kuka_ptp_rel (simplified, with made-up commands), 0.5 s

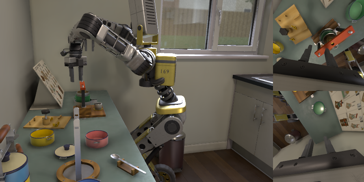R joints 128 39 -103 81 -63 105 -54, 459 -220 343, 0 0 -100, 99 13 0, 36. L joints 133 35 -124 108 -59 75 27, 405 149 210, 0 0 -100, -52 -85 0, 43. Torso joints 239. Base. Camera -85 1312 465, 13 -96 -25, -99 -14 3

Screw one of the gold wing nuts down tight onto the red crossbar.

R: PTP_REL {A1 0.04, A2 -0.06, A3 0.02, A4 -0.12, A5 0.03, A6 0.08, A7 -0.04}
L: PTP_REL {A1 -0.65, A2 5.86, A3 -1.58, A4 0.10, A5 -3.36, A6 1.58, A7 16.35}
